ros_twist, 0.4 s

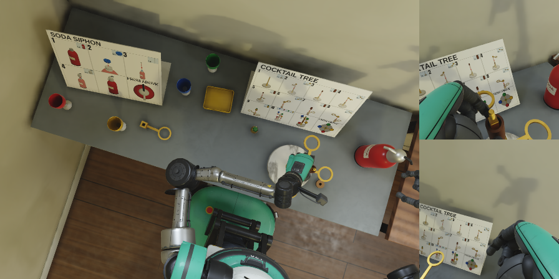R 459 -303 502, 0 49 -87, 100 1 1, 24, tips 15 19 124, 15 74 125, 6 44 74, -10 40 66, -21 39 59. L 440 -100 304, 0 -46 -89, -100 0 0, 16, tips 15 -25 124, 15 -67 125, 6 -45 62, -10 -42 56, -22 -41 51. Base. Camera 368 242 1414, 6 1 -100, 29 -96 1

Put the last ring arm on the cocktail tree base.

right_twist: {linear: {x: 0.000, y: 0.000, z: 0.000}, angular: {x: 0.00, y: 0.00, z: 0.00}}
right_gripper: {position: 0.024}
right_thumb: {thumb_x: 0.000, thumb_y: 0.000, thumb_z: 0.000}
right_index: {index_x: 0.000, index_y: 0.000, index_z: 0.000}
right_middle: {middle_x: 0.000, middle_y: 0.000, middle_z: 0.000}
right_ring: {ring_x: 0.000, ring_y: 0.000, ring_z: 0.000}
right_little: {little_x: 0.000, little_y: 0.000, little_z: 0.000}
left_twist: {linear: {x: -0.001, y: 0.096, z: 0.083}, angular: {x: 0.01, y: 0.00, z: 0.11}}
left_gripper: {position: 0.025}
left_thumb: {thumb_x: 0.000, thumb_y: 0.014, thumb_z: 0.000}
left_index: {index_x: 0.000, index_y: -0.015, index_z: 0.000}
left_middle: {middle_x: 0.000, middle_y: 0.005, middle_z: 0.022}
left_ring: {ring_x: 0.000, ring_y: 0.002, ring_z: 0.015}
left_little: {little_x: -0.001, little_y: 0.004, little_z: 0.012}
cmd_vel: {linear: {x: 0.000, y: 0.000}, angular: {z: 0.000}}
